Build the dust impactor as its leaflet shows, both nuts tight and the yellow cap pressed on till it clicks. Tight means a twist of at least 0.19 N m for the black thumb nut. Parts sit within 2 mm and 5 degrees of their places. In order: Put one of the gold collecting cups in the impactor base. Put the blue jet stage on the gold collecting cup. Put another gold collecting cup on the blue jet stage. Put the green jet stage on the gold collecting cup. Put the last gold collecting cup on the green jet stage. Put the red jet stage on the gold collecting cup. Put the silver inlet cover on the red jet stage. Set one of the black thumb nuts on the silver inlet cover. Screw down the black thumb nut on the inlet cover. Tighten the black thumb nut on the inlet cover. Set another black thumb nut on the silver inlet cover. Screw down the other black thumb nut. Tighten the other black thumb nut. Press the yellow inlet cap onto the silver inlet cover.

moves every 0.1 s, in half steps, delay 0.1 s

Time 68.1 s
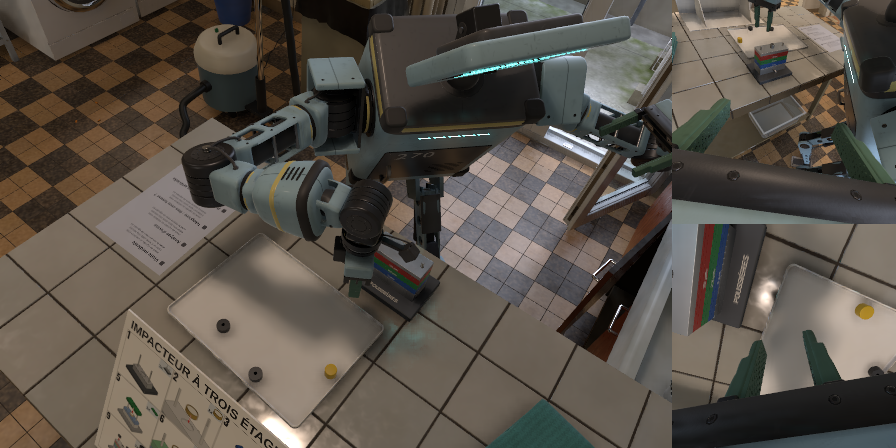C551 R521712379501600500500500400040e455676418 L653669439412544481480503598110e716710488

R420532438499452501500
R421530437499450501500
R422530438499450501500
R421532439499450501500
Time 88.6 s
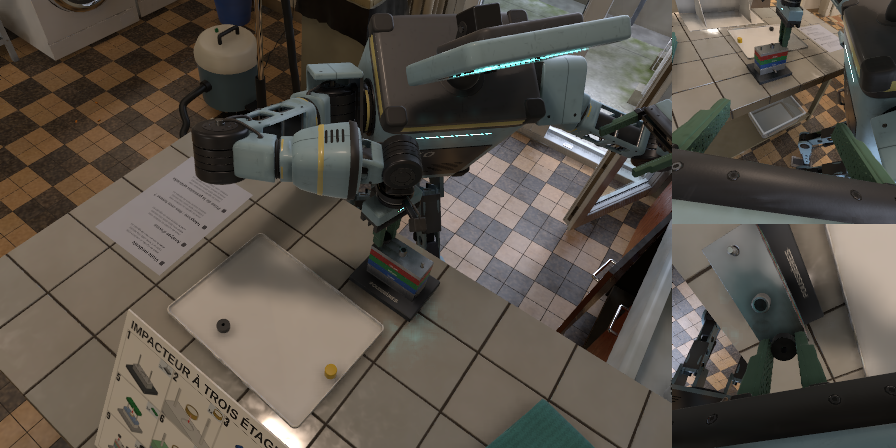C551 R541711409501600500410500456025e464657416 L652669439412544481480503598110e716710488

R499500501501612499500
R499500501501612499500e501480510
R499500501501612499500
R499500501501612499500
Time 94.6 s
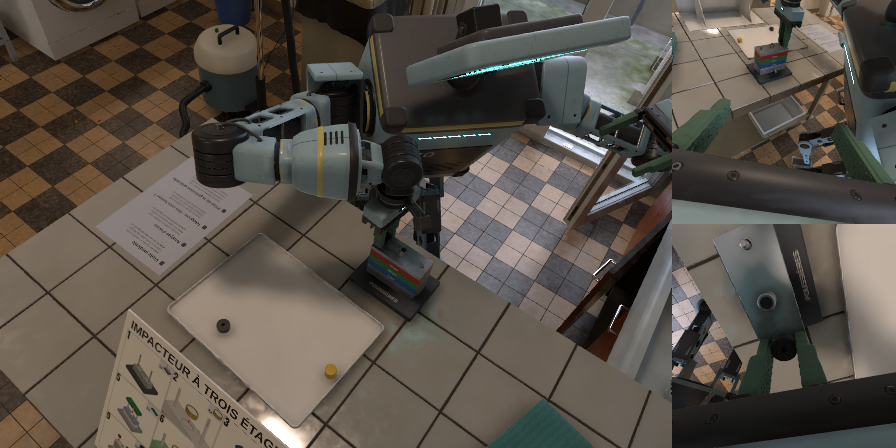C551 R541711409501600500416501445025e464660415 L653669439412544481480503598110e716710488

R499500501501612499500e498480510
R499500501501612499500
R499500501503612500500
R499500501503612500500e500482508
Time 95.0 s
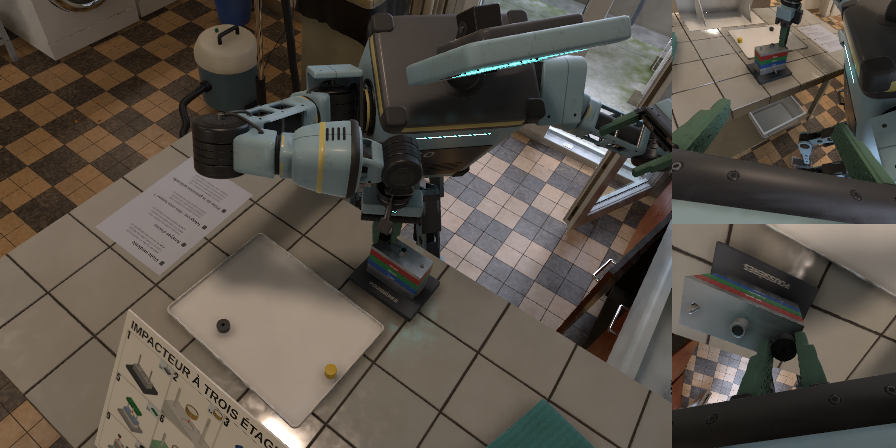C551 R541711409501600500403501525025e464656417 L653669439412544481480503598110e716710488

R499500501501612499500
R499500501500608500500
R499500501500574500500
R499500501500532500500
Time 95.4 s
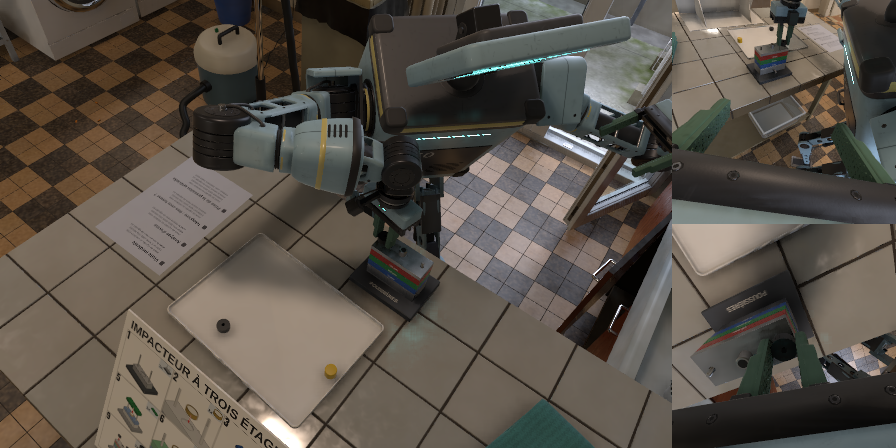C551 R541711409501600500444500583025e464653418 L653669439412544481480503598110e716710487

hold
hold
R499500501500498500510
R499500501500498500509
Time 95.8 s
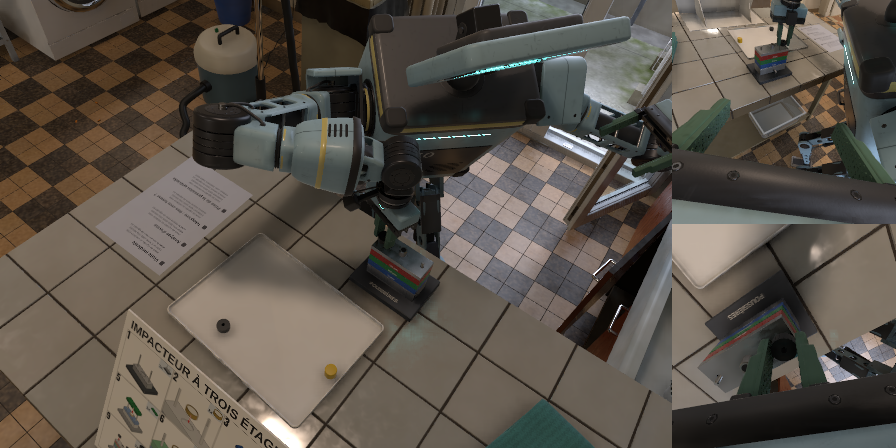C551 R541711409500600500447500585028e464653418 L653669439412544481480503598110e716710487

hold
hold
R501500499500496500500
R501500499500462500500e500498500
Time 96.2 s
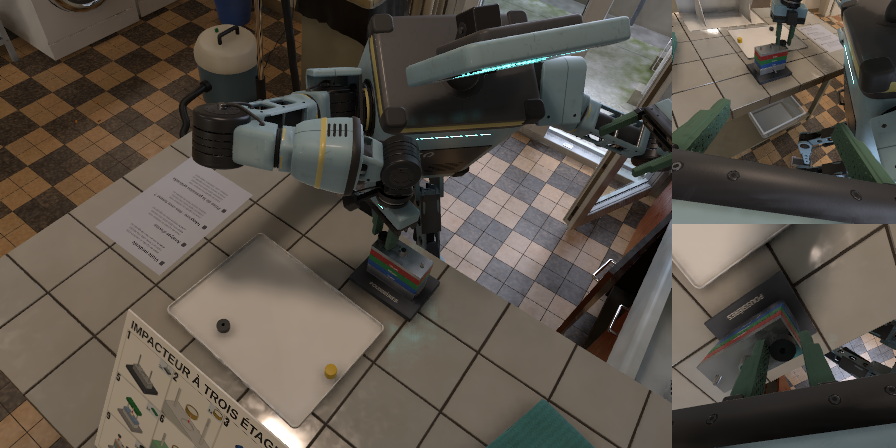C551 R541711409501600500446500584034e464653418 L652669439412544481480503598110e716710488

R500500500500418500500
R500500500500394500500
R500500500500390500500
R500500500500390500500e497514494
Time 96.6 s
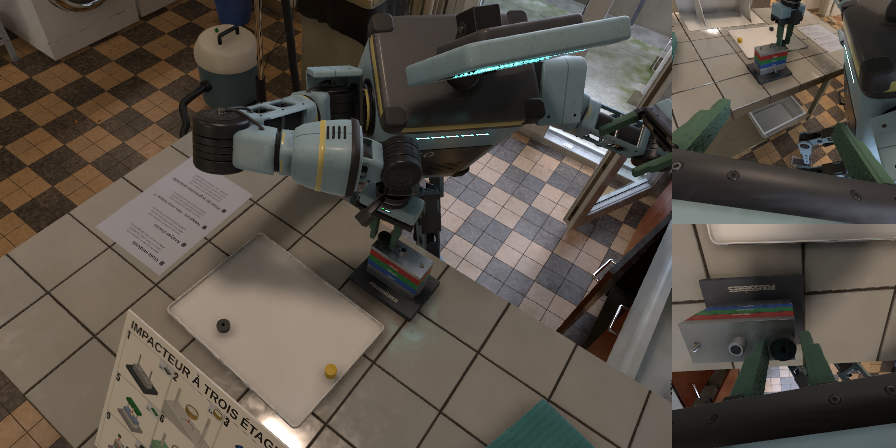C551 R541711409501600500404501529034e464656417 L652669439412544481480503598110e716710488

R500500500499388501500
R500500500497388500500
R500500500500390500500e499518493
R500500500500390500500
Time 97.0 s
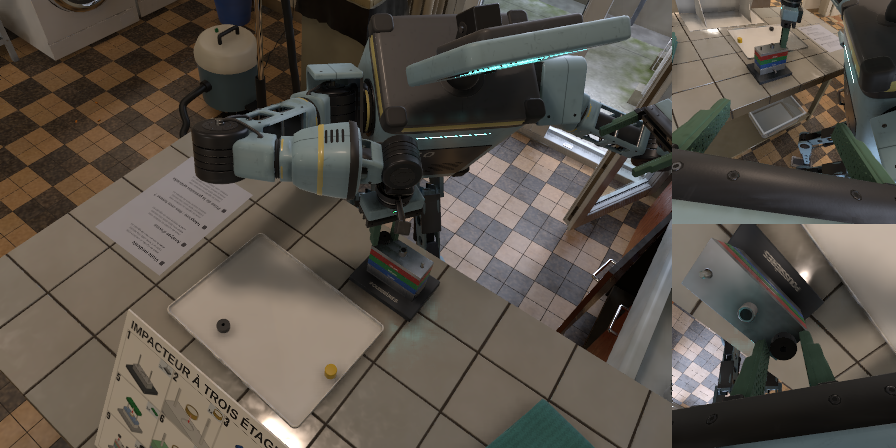C551 R541711409501600500414501449034e464660415 L652669439412544481480503598110e716710488

R500500500500390500500e500514494
R500500500499388501500
R500500500500388500500
R500502500500390500500e500516494
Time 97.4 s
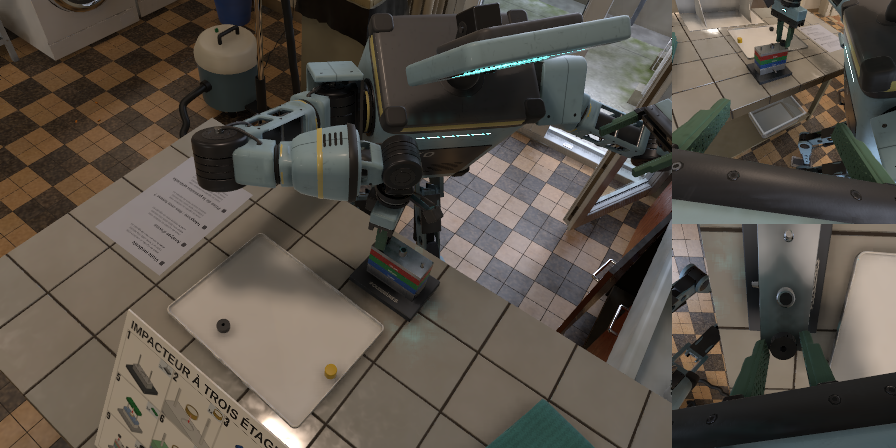C551 R541711409500600500480500402034e464664414 L652669439412544481480503598110e716710488

R500500500500388500500
R500500500500388500500
R500500500500390500500e502512496
R500500500499390499500
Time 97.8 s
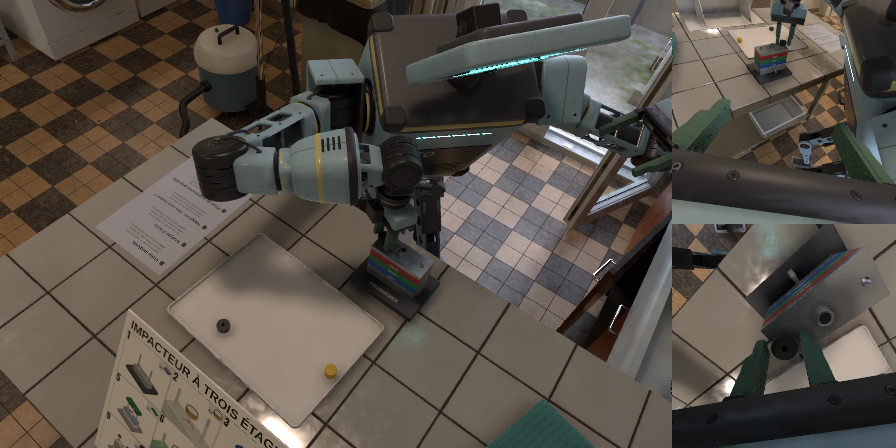C551 R541711409501600501560500420034e464667412 L652669439412544481480503598110e716710488

R500500500497390500500
R500500500499390501500e505514493
R500500500499388501500
R500500500500388500500e502514496
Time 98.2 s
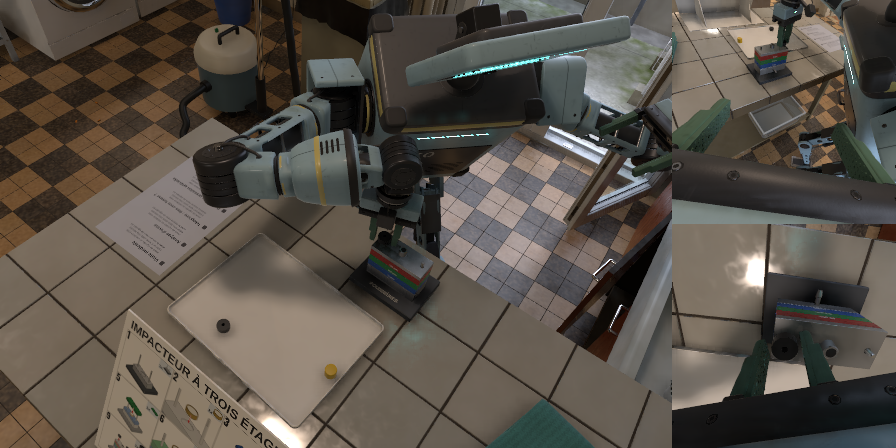C551 R541711409501600500599499490034e465670411 L652669439412544481480503598110e716710488

R500502500500392500500
R500500500500426500500
R500500500499470501500
hold
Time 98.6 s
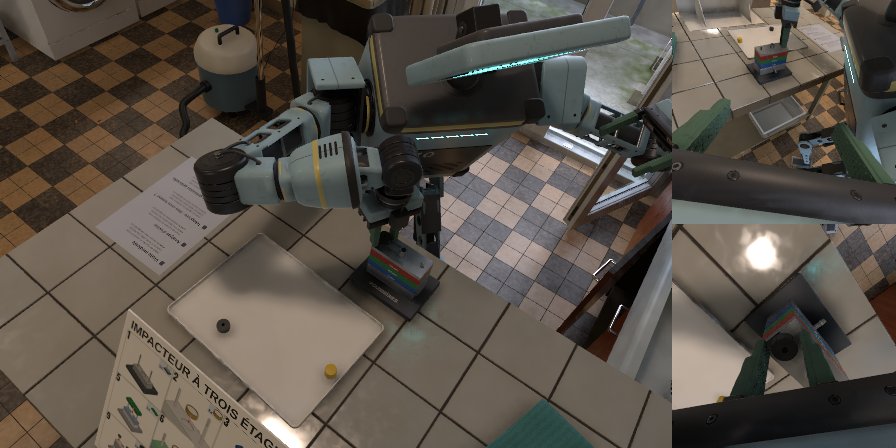C551 R541711409501600500590499543034e465673411 L652669439412544481480503598110e716710488

R500500500500500500482
hold
hold
hold
